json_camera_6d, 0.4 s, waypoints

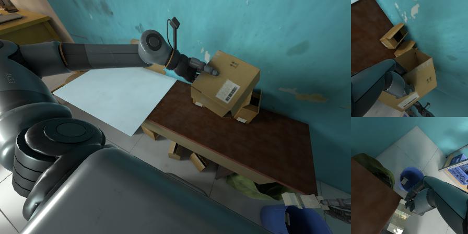R 581 332 449, -48 31 82, 76 61 21, 0, tips 16 42 123, 24 53 124, 6 53 124, -13 49 121. L 134 -148 403, 90 35 -25, -24 -8 -97, 0, tips 17 -41 123, 24 -54 124, 6 -53 124, -13 -50 121. Camera 1138, 0 -57 -82
{"right": {"position": [0.581, 0.332, 0.449], "rotation": [0.436, -0.727, 0.531, 0.761, 0.612, 0.214], "gripper": 0.000, "thumb": [0.016, 0.042, 0.123], "index": [0.024, 0.053, 0.124], "middle": [0.006, 0.053, 0.124], "ring": [-0.013, 0.049, 0.121]}, "left": {"position": [0.134, -0.148, 0.403], "rotation": [0.353, -0.935, -0.014, -0.239, -0.076, -0.968], "gripper": 0.000, "thumb": [0.017, -0.041, 0.123], "index": [0.024, -0.054, 0.124], "middle": [0.006, -0.053, 0.124], "ring": [-0.013, -0.050, 0.121]}}

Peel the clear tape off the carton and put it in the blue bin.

{"right": {"position": [0.643, 0.382, 0.428], "rotation": [0.386, -0.755, 0.530, 0.891, 0.453, -0.004], "gripper": 0.000, "thumb": [0.022, 0.067, 0.111], "index": [0.023, 0.037, 0.116], "middle": [0.006, 0.044, 0.119], "ring": [-0.013, 0.050, 0.121]}, "left": {"position": [0.144, -0.143, 0.427], "rotation": [0.414, -0.871, 0.264, -0.107, -0.335, -0.936], "gripper": 0.000, "thumb": [0.023, -0.068, 0.110], "index": [0.023, -0.037, 0.116], "middle": [0.006, -0.046, 0.121], "ring": [-0.013, -0.047, 0.119]}}
